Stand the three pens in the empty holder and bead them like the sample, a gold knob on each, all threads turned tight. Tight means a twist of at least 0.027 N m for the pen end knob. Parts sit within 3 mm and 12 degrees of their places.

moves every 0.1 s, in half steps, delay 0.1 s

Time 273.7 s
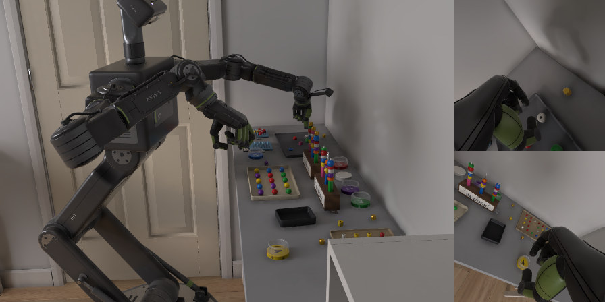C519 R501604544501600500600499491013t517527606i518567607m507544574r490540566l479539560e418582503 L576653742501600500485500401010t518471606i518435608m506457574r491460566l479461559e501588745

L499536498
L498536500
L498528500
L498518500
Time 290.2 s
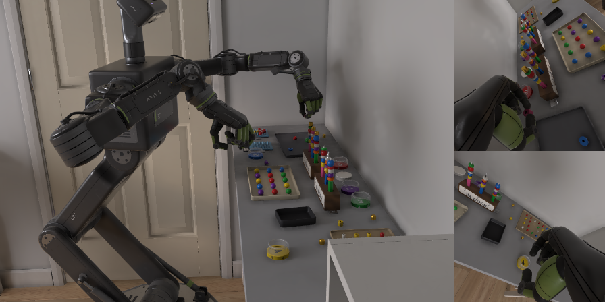C519 R501604544500600500600500491013t517527606i518567607m507544574r490540566l479539560e418581503 L568626691501600499473501596003t517466606i518441607m506457571r490459563l478460557e497585749

L502432412498496500500e535476470
L502434414498496500500
L502440422500494500500
L499452434500494500500
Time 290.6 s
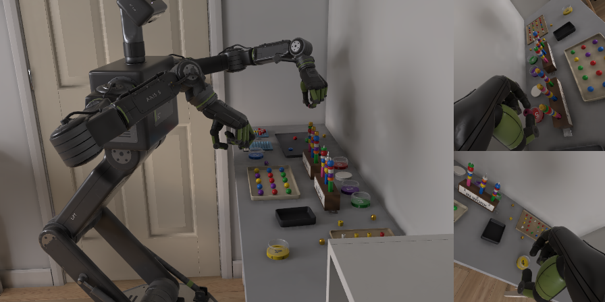C519 R501604544501600500600500491013t517527606i518567607m507544574r490540566l479539560e418581503 L568612672501600499470501595003t517466606i518441607m506457571r490459563l478460557e504581742

L499466448
L499482456499498498500
L500496452
L501506438498496500500e520494470
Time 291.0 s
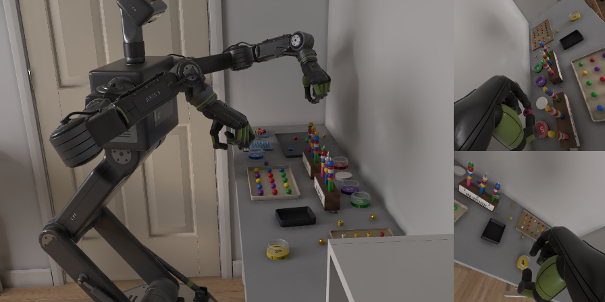C519 R500604544501600500600499491013t517527606i518567607m507544574r490540566l479539560e418581503 L569606660502600499467502594003t517466606i518441607m506457571r490459563l478460557e510578736

L502516422500494500500
L501520407500494500500
L501522399
L502524397499494498500
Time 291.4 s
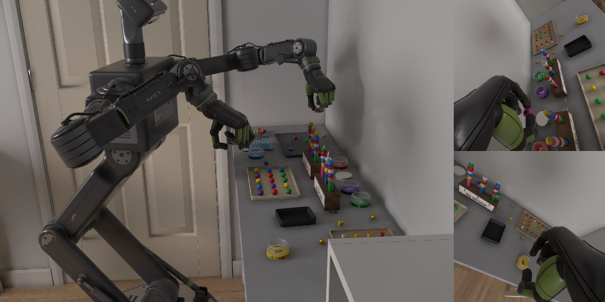C519 R500604544501600500600499491013t517527606i518567607m507544574r490540566l479539560e418582503 L569610642501600499463502593003t517466606i518441607m506457571r490459563l478460557e516577726

L502524397499494498500e529496429
L502524397498494500500
L504522398499494498500
L501524401499494498500
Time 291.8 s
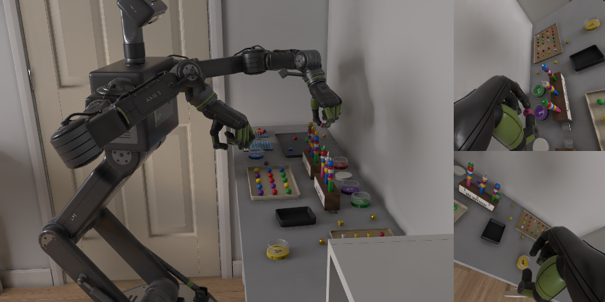C519 R500604544501600500600499491013t517527606i518567607m507544574r490540566l479539560e418582503 L570616618502600498459502591003t517466606i518441607m506457571r490459563l478460557e522577709

L500522411499494498500
L502516428
L500510451500498500500
L499504473
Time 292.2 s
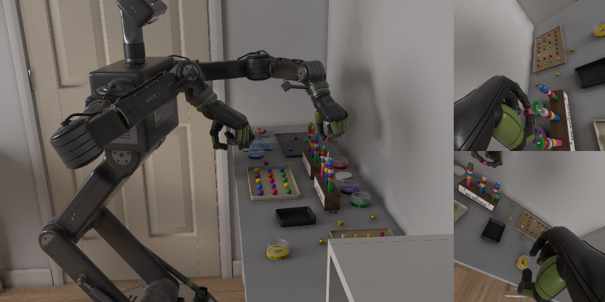C519 R500604544501600500600499491013t517527606i518567607m507544574r490540566l479539560e418582503 L570620599503600498456503590003t517466606i518441607m506457571r490459563l478460557e525579692

L500500494498498500500
L500498502
hold
hold
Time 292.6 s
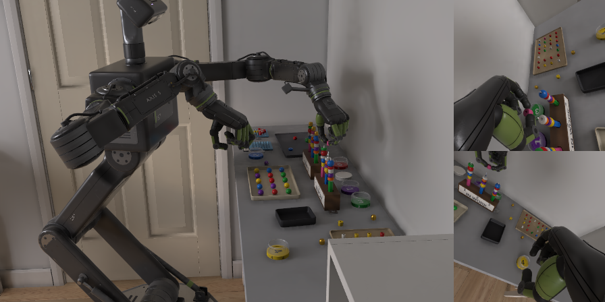C519 R500604544501600500600499491013t517527606i518567607m507544574r490540566l479539560e418582503 L570621597502600498455503589003t517466606i518441607m506457571r490459563l478460557e525580688

hold
hold
L499498506
hold
hold
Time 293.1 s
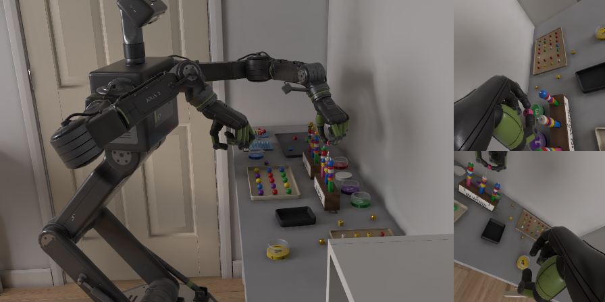C519 R500604544501600500600499491013t517527606i518567607m507544574r490540566l479539560e418582503 L570621597502600498456503590003t517466606i518441607m506457571r490459563l478460557e525580688

hold
L497504503
L494512507e501500502
L492514506
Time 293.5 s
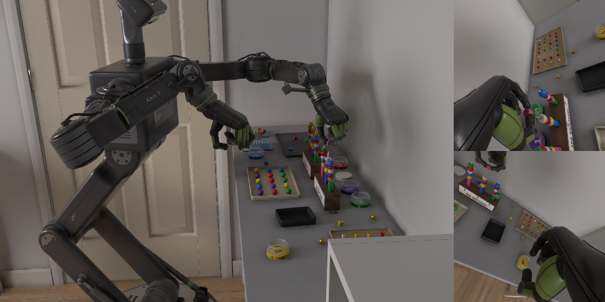C519 R500604544501600500600499491013t517527606i518567607m507544574r490540566l479539560e418582503 L570622597502600498455503589003t517466606i518441607m506457571r490459563l478460557e525580689

L495514505
L498512501
L500508500
L502506500
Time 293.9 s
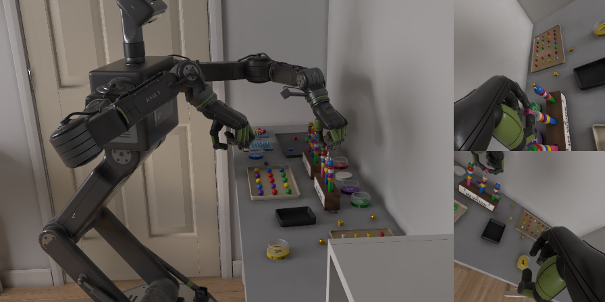C519 R500604544501600500600499491013t517527606i518567607m507544574r490540566l479539560e418581503 L569625598503600498455503589003t517466606i518441607m506457571r490459563l478460557e525581690

L504506501
L502504500
L500504502
L497508503
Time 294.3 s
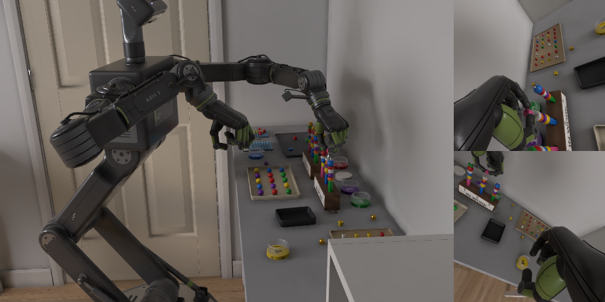C519 R500604544501600500600499491013t517527606i518567607m507544574r490540566l479539560e418581503 L570627597502600498455503589003t517466606i518441607m506457571r490459563l478460557e525582689

L497512503
L497512503
L498510501
L498506501
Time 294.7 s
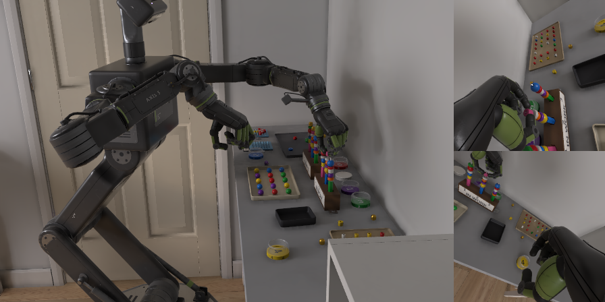C519 R500604544501600500600499491013t517527606i518567607m507544574r490540566l479539560e418581503 L570630598502600498455503589003t517466606i518441607m506457571r490459563l478460557e525583689

hold
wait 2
Li500501500
Lt501500500i500501500
Lt500502501i500498500
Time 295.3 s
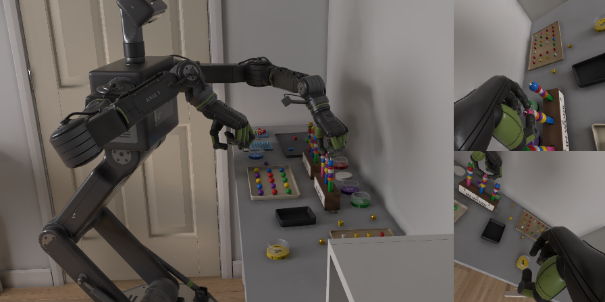C519 R500604544501600500600499491013t517527606i518567607m507544574r490540566l479539560e418581503 L570631597502600498455503589003t517466606i518441607m506457571r490459563l478460557e525584689

Lt500503500i500497500
hold
Li500498500m500500501r500500501l500500501
L499488504m500500502r500500502l500500502
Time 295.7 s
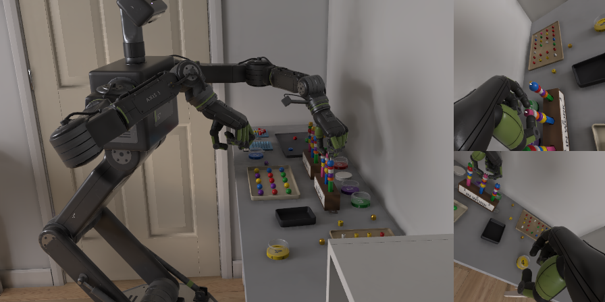C519 R500604544501600500600499491013t517527606i518567607m507544574r490540566l479539560e418581503 L570630597502600498455503589007t518469606i518439608m506457571r490459563l478460557e525584689

L499472504m500500503
L498454508500498500500r500500502
L496442515500496500500r500501501l501500501
L493446533498488500500r500501501e498466531
